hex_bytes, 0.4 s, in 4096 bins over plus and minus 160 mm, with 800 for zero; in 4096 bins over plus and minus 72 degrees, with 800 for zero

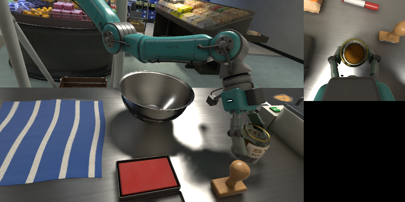R 269 267 274, 30 74 -60, -90 1 -44, 63. Camera 1213, 8 54 83, 99 -14 0

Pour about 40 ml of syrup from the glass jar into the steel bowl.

97183C5C080C7F7828700
